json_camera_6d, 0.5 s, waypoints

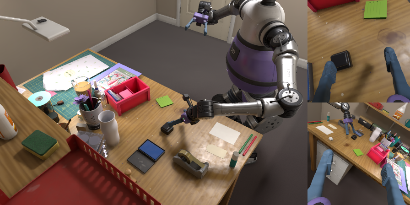R 247 -423 1429, -34 82 -45, -94 -32 13, 100. L 121 76 1188, -44 21 87, 73 -49 48, 100. Camera 941, -4 -73 -68
{"right": {"position": [0.247, -0.423, 1.429], "rotation": [0.036, -0.468, -0.883, -0.940, -0.317, 0.129], "gripper": 0.100}, "left": {"position": [0.121, 0.076, 1.188], "rotation": [-0.528, -0.847, -0.059, 0.727, -0.487, 0.484], "gripper": 0.100}}

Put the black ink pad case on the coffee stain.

{"right": {"position": [0.247, -0.423, 1.429], "rotation": [0.036, -0.468, -0.883, -0.940, -0.317, 0.129], "gripper": 0.100}, "left": {"position": [0.083, 0.106, 1.185], "rotation": [-0.578, -0.810, -0.095, 0.657, -0.532, 0.534], "gripper": 0.085}}
